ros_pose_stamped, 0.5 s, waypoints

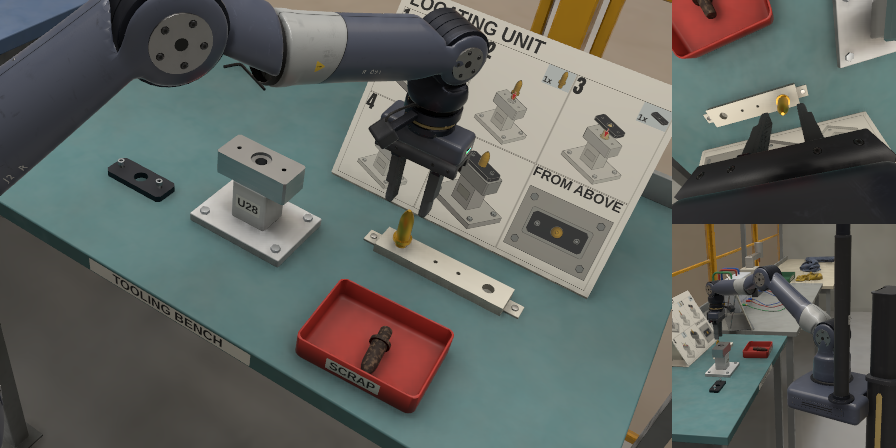R 701 -67 102, 0 0 -100, -41 91 0, 39. Base. Camera 127 -593 723, 49 56 -67, 82 -56 13
pose: {position: {x: 0.7014, y: -0.0671, z: 0.1020}, orientation: {x: -0.212, y: 0.977, z: 0.002, w: 0.000}}
gripper: {position: 0.0389}
base: {forward: 0.0000, left: 0.0000, turn_left: 0.000}

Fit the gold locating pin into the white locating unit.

pose: {position: {x: 0.7081, y: -0.0688, z: 0.0436}, orientation: {x: -0.212, y: 0.977, z: 0.002, w: 0.000}}
base: {forward: -0.0001, left: -0.0001, turn_left: 0.000}
